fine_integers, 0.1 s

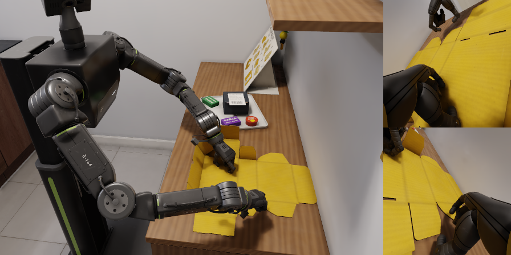R 624 -173 22, 15 13 -98, 71 68 20, 28, tips 13 11 90, 13 67 91, 5 36 62, -8 33 55, -18 32 50. L 520 31 0, 1 0 -100, -81 58 -1, 25, tips 13 -13 90, 13 -65 91, 5 -37 62, -9 -34 56, -18 -33 50. Base. Camera 526 -858 801, -12 82 -56, 99 13 -2
62355,-17319,2237,11990,27929,2681,2807,1305,1122,9039,1315,6737,9115,507,3642,6218,-804,3336,5536,-1752,3244,5032,52015,3109,22,-14293,27911,-130,2532,1279,-1310,9024,1325,-6548,9094,539,-3656,6238,-852,-3358,5576,-1764,-3288,5008,0,0,0

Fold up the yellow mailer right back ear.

62639,-17361,650,12006,27955,2681,2802,1314,1089,9018,1314,6749,9149,509,3645,6219,-809,3386,5483,-1775,3288,4996,51975,3178,-1510,-14346,27956,2,2700,1575,-1304,9126,1226,-6839,9396,539,-3631,6172,-856,-3352,5566,-1780,-3293,4991,-1,-6,-2
